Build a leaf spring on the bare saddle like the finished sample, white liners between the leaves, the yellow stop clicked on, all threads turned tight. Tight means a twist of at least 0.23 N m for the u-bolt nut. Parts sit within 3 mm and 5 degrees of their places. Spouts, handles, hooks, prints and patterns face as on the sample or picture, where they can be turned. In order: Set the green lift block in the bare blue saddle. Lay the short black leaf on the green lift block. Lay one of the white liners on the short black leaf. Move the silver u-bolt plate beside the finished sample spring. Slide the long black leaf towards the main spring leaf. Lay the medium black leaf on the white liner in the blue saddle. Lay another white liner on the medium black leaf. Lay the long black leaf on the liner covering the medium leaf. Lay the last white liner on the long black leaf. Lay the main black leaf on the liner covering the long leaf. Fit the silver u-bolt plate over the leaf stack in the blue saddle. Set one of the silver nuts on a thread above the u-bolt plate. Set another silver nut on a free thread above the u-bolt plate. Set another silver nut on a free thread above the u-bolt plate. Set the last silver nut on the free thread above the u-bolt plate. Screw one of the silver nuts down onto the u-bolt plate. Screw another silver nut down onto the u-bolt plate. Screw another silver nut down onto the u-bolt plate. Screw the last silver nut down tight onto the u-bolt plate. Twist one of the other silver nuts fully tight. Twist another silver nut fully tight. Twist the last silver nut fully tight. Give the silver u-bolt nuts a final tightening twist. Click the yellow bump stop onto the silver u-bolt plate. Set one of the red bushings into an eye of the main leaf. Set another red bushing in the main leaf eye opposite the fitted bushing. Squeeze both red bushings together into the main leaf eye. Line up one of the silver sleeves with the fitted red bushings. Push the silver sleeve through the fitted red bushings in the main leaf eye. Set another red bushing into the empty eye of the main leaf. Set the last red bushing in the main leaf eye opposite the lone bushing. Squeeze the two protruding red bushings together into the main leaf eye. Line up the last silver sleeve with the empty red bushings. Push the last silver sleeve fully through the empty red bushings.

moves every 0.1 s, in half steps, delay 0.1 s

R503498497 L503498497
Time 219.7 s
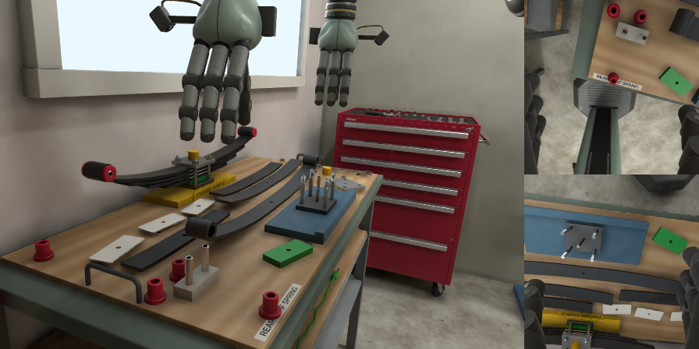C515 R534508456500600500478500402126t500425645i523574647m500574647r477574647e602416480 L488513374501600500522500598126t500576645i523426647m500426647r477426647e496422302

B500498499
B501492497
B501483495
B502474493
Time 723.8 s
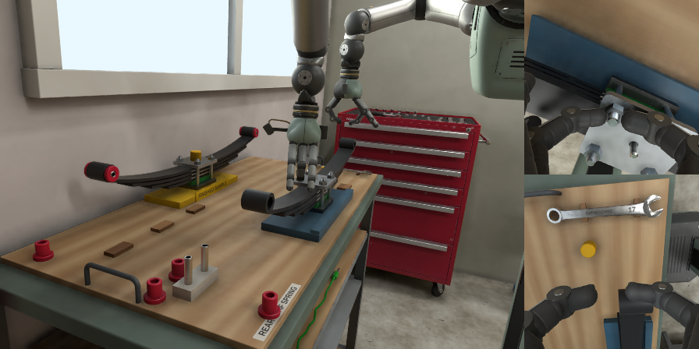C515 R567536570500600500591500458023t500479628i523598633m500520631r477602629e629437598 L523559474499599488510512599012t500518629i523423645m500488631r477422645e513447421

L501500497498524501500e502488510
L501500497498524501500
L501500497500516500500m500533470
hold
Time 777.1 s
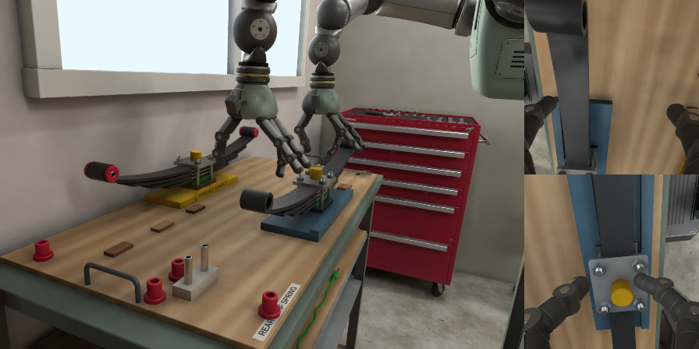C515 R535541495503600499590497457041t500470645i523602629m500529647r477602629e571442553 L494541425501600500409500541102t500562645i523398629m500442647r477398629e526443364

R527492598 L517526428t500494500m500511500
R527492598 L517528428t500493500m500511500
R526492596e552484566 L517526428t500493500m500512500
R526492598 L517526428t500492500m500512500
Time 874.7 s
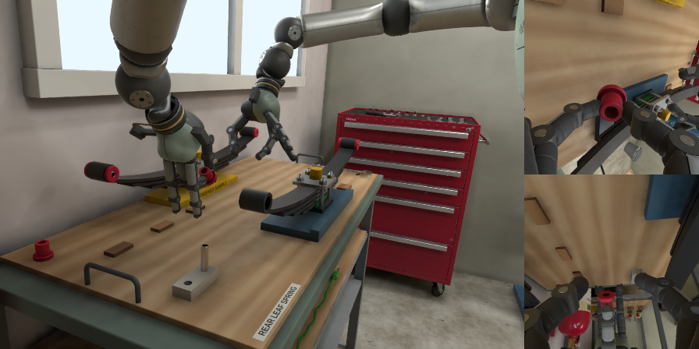C515 R487540461475580446591500458044t500468645i523601631m500530647r477602629e578462507 L472544433530571564529430565015t500516644i523413641m500484646r477413641e486460324

R455504428485500509500
R463502440486500509500
R476502458491502504500
R486500475495502503500
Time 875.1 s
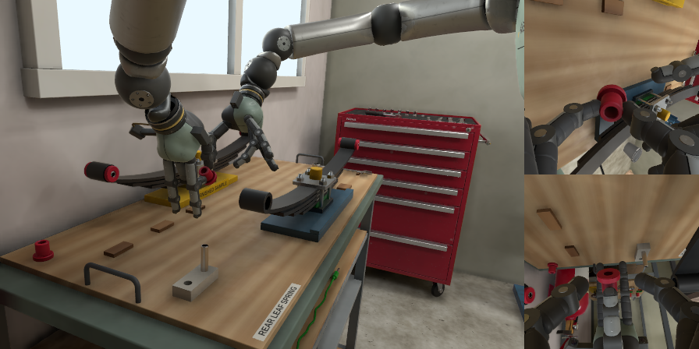C515 R478541446471572437591499458044t500468645i523601631m500530647r477602629e572467502 L472544433530571564529430565015t500516644i523413641m500484646r477413641e486460323

R494498487
R500498496
hold
hold
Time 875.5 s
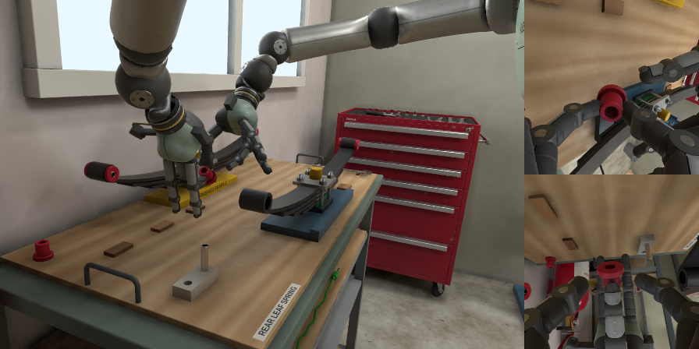C515 R476542444470571436591499458044t500468645i523601631m500530647r477602629e571468502 L472544433530571564528430565015t500516644i523413641m500484646r477413641e486460323

hold
hold
hold
R503498501
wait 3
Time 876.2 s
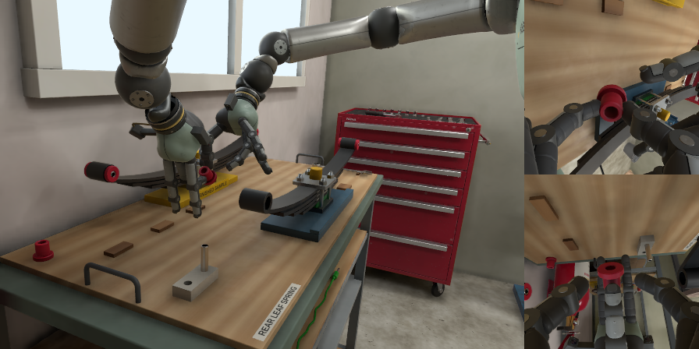C515 R476542444470571436591499458044t500468645i523601631m500530647r477602629e571468502 L472544433530571564528430565015t500516644i523413641m500484646r477413641e486460323

R494506487
R489514476498498501500
R489520472
R492520477500500500500
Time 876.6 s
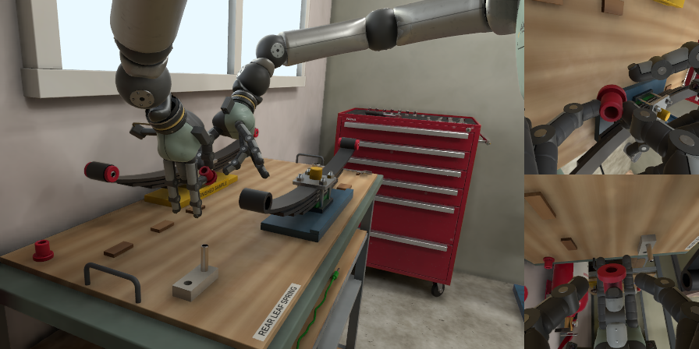C515 R474545440471570435591499459044t500468645i523601631m500530647r477602629e568470499 L472544433530571564528430565015t500516644i523413641m500484646r477413641e486460323

R495514485
R499506489
R502502495
hold
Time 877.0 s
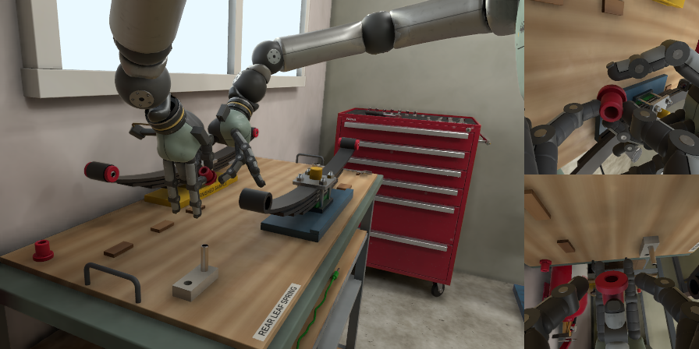C515 R473547438471571435591499458044t500468645i523601631m500530647r477602629e567472498 L472544433530571564528430565015t500516644i523413641m500484646r477413641e486460323

hold
Rt500502500m500498500
Rt500505500m500495500
hold
Rt500505500m500495500
Rt500505500m500495500
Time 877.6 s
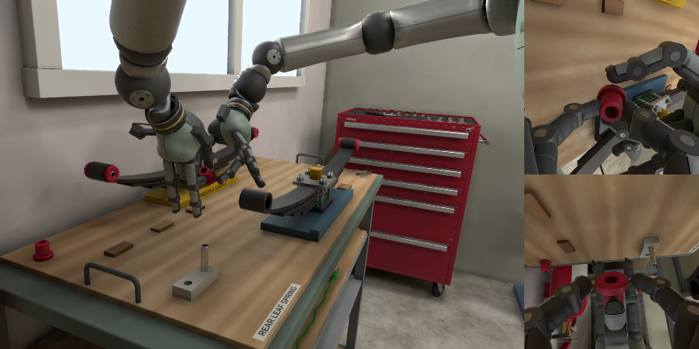C515 R473547438471571435591499458035t500473645i523601631m500525647r477602629e567472498 L472544433530571564528430565015t500516644i523413641m500484646r477413641e486460323

Rt500505500m500495500
Rt500505500m500495500
Rt500502500m500499500
Rt500503499i500501499m500494498r500499501
Rt500507498i500498502m500487496r500497503
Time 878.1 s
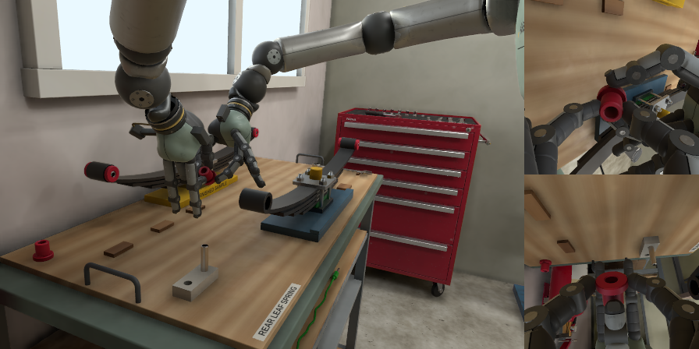C515 R473547438471571435591499458028t500476645i523601631m500522647r477602629e567472498 L472544433530571564528430565015t500516644i523413641m500484646r477413641e486460323

Rt500511496i500494505m500483494r500495504
Ri500492506r500494505
Rt500511496i500492506m500483494r500494505
Ri500493505r500494505
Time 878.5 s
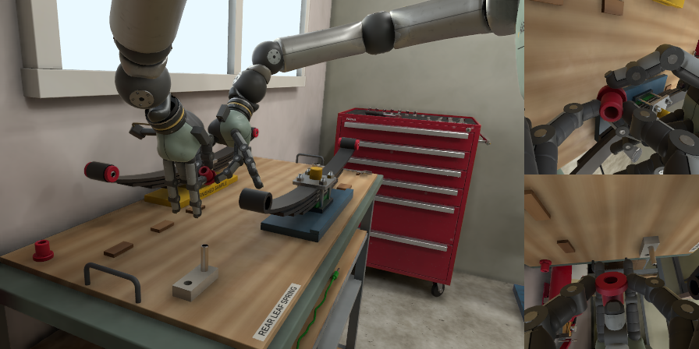C515 R473547438471571435591499458025t500477645i523594636m500521646r477597633e567472498 L472544433530571564528430565015t500516644i523413641m500484646r477413641e486460323

Ri500493504r500493505
Ri500494504r500493504 Lt500489496m500517493
Ri500495503r500493504 Lt500496499m500506498
Ri500495503r500493504 Lt500501500m500499500
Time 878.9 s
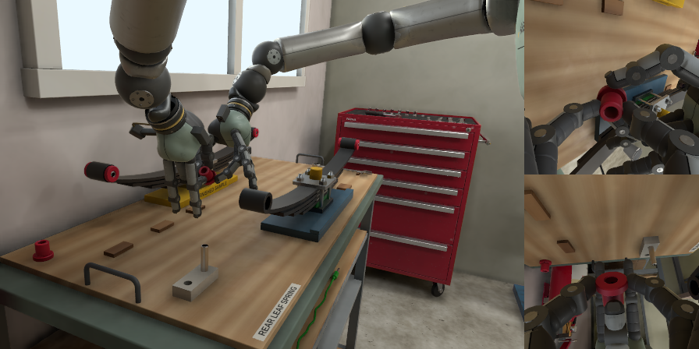C515 R473547438471571435591499458025t500478645i523587641m500521646r477589639e567472498 L472544433530571564529430565015t500517644i523413641m500484646r477413641e486460323

Ri500497501r500493504
Ri500498501r500493504 Lt500501500
Ri500498501r500493503 Lt500501500m500500499
Ri500497501 Lt500503500m500498500
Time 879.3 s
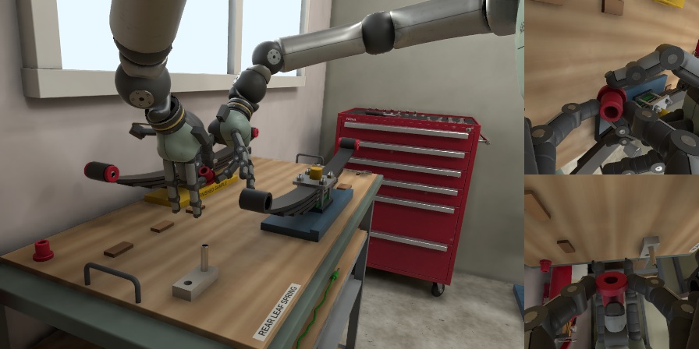C515 R473547438471571435591499458025t500478644i523583643m500521646r477581643e567472498 L472544433530571564528430565019t500518645i523413641m500482646r477413641e486460323

Lt500507500i500495496m500493500r500495496
Lt500508500i500492494r500492494
Ri500498501 Lt500505500i500488491r500491493
Li500489492r500489492
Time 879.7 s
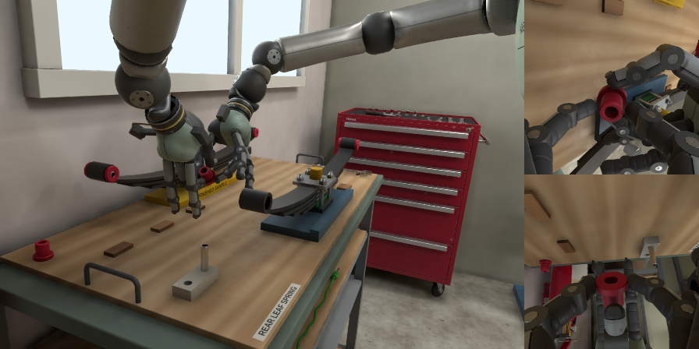C515 R473547438471571435591499458025t500478644i523580644m500521646r477577645e567472498 L472544433530571564528430565031t500525645i523408638m500476646r477408638e486460323

Li500492493r500491493
L501496497
L499492494i500498498
L499486487i500496496r500498498
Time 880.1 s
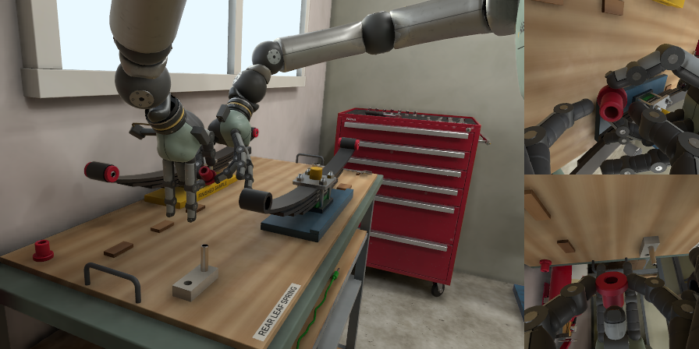C515 R473547438471571435591499458025t500478644i523578645m500521646r477577645e567472498 L472544433530571564528430565033t500526645i523401633m500475646r477399631e486460323

L495478480i500496496
L491472476
L491472476i500496496
R503498496500498500500 L493476477498498501500i500496496
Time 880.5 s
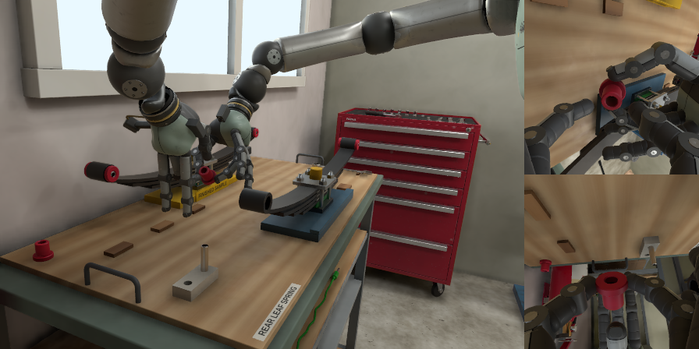C515 R473547438471571435591499458025t500478644i523578645m500521646r477577645e567472498 L470539429529571564529430565033t500526645i523402633m500475646r477399631e486457319

R504498494504490500500 L496486473493490499500
R505496487512480501500 L497494466489478496500e505484478
R505496478520468504500 L496496449481464493500i500496496e506478466
R506496471525458506500 L496496434473452490500e507482455
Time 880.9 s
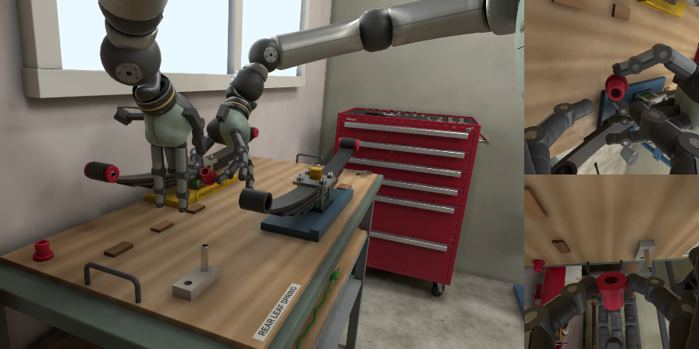C515 R474547436477574437595502468025t500478644i523578645m500521646r477577645e561467494 L469537422523575562519434572033t500526645i523402633m500475646r477399631e487452311

R508496465529450506500 L495494423470444488500e510482456
R510496464531446505500 L494494417467440487500i500496496
R510494464531446505500 L491492418466440489500
R511496466531446505500 L491494420466440489500
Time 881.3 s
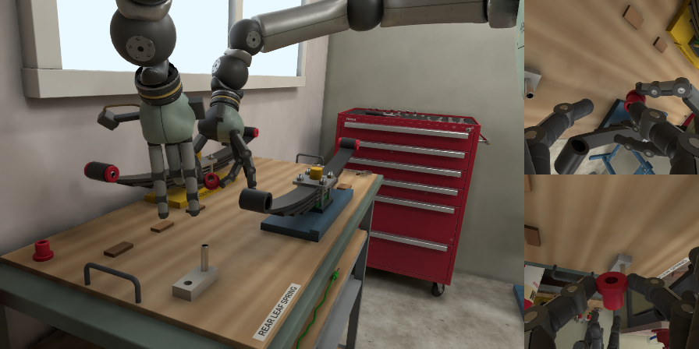C515 R475547429496586449599510508025t500478644i523578645m500521646r477577645e549456478 L466536404506587549478453585033t500526645i523402633m500475646r477399631e489448301

R511496466531446505500 L492494422465438487500
R512496464531446505500 L491494420465438486500i500496496
R514498463531444505500 L491494420464438488500
R513498465532446507500 L492496422464440488500e497476530
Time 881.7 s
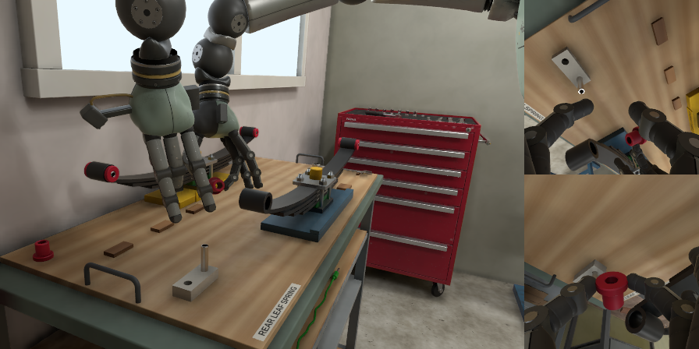C515 R478547421509596473586506550025t500478644i523578645m500521646r477577645e540446458 L463536386497597526436478574033t500526645i523402633m500475646r477399631e490444301

R514498465532446507500e481480407 L493496433468446488500
R517498466531446505500e484498415 L494496445473454490500i500496496
R515498466529448506500e488508422 L497496461481468493500
R516500468527454505500e493510437 L498498477489482496500
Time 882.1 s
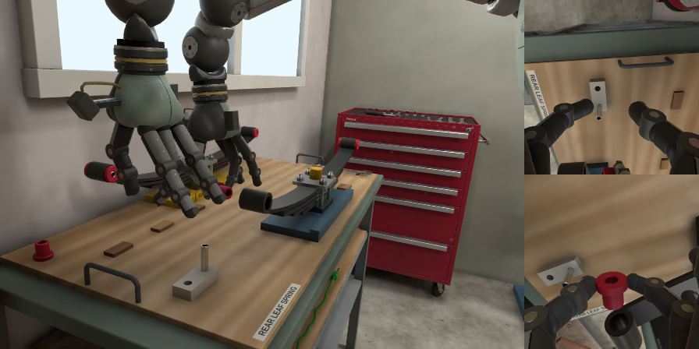C515 R480547414510600500559494581025t500478644i523578645m500521646r477577645e537444440 L461536371499600503412498547033t500526645i523402634m500475646r477399631e490440305

R518498478517470503500e496508462 L501498488495492498500
R519498489507488501500e499504487
L504498505498500501500i500496496
hold
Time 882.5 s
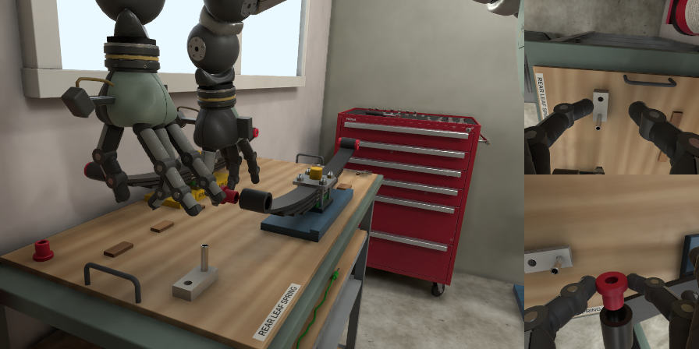C515 R483547410506599513542486590025t500478644i523578645m500521646r477577645e537444436 L461536369501600500409501542033t500526645i523403634m500475646r477399631e490440306

hold
hold
R510498498497502499500 Li500496497
R515496495
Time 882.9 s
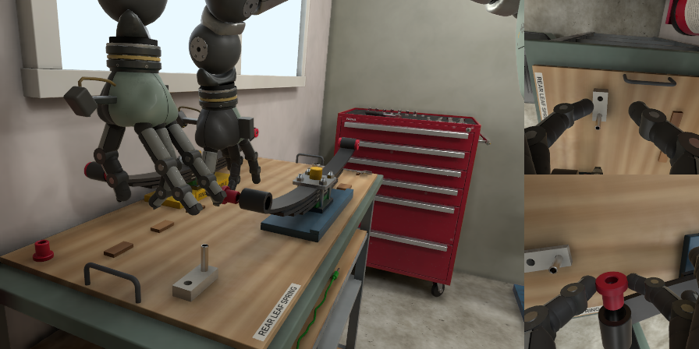C515 R483547410507599512543486589025t500478644i523578645m500521646r477577645e537444437 L461536369500600500409501542033t500526645i523403634m500475646r477399631e490440306

R516496497497502499500
R514498498496500500500 Li500496496
R513500499493500503500
R512498501489500505500 Li500496497
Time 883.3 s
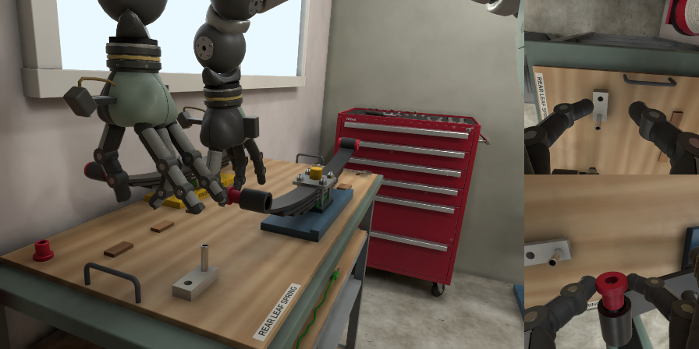C515 R485547409507599509543489589025t500478644i523578645m500521646r477577645e537443441 L461536369500600500409501542033t500526645i523400632m500475646r477399631e490440306

R510498502484500508500 Li500497498
R510498502482500508500 Li500496497
R512498501480500509500 Li500499499
R512498501480500509500
